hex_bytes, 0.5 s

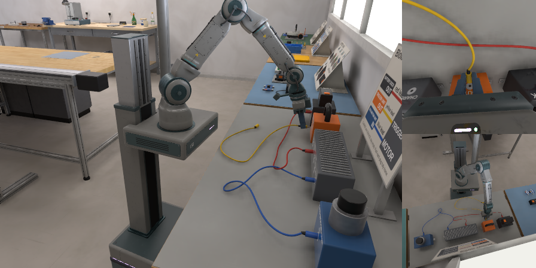R 444 509 1163, 28 96 -9, 32 0 95, 13. Base. Camera 566, 0 43 90, 100 0 0

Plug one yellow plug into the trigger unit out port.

7547F9837800800800FFF800800800
